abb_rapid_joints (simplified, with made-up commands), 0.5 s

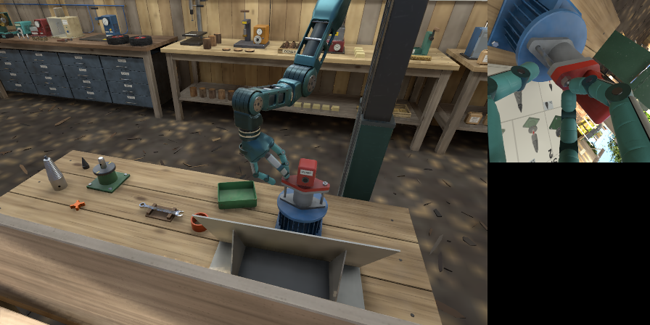R joints -69 32 68 3 -102 -120, 147 426 213, -68 -11 -72, -71 -12 69, 28, tips 0 -47 153, 8 5 150, -10 6 152. Torso joints 834. Base. Camera 50 1076 692, 27 -78 -56, -95 -32 -1
MoveAbsJ [-68.7,32.1,67.9,3.3,-101.6,-120.3], v10, fine, tool0;
g_MoveTo 28.3;
Set_thumb [0.0,-46.6,152.7];
Set_index [8.1,4.7,150.2];
Set_middle [-9.8,5.6,152.2];
Set_torso [833.8];
Set_base [0.0,0.0,0.0];

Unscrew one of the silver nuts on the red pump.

MoveAbsJ [-68.2,11.8,99.3,3.6,-109.5,-61.1], v300, fine, tool0;
g_MoveTo 32.1;
Set_index [11.1,6.3,151.9];
Set_middle [-11.5,6.9,152.2];
Set_base [0.2,0.0,0.0];
